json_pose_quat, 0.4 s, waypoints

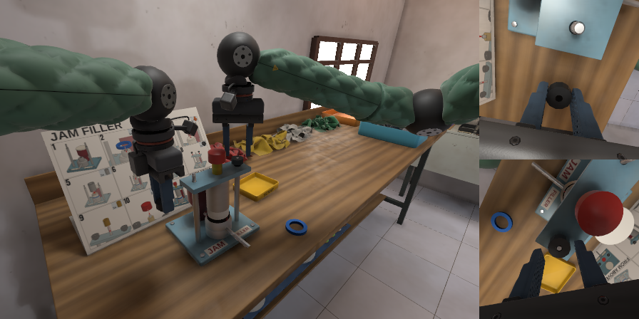R 727 -41 223, 0 0 -100, 65 76 0, 39. L 722 157 166, 0 0 -100, -100 0 0, 29. Base. Camera 330 309 443, 68 -61 -42, -66 -75 2
{"right": {"position": [0.727, -0.041, 0.223], "rotation": [0.000, -0.349, -0.937, 0.002], "gripper": 0.039}, "left": {"position": [0.722, 0.157, 0.166], "rotation": [0.002, 0.707, -0.707, -0.001], "gripper": 0.029}, "base": [0.000, 0.000, 0.000]}

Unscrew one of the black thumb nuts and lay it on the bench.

{"right": {"position": [0.728, -0.040, 0.203], "rotation": [0.000, -0.654, -0.756, 0.001]}, "left": {"position": [0.724, 0.183, 0.071], "rotation": [0.000, 0.707, -0.707, -0.002], "gripper": 0.000}, "base": [0.000, 0.000, 0.001]}
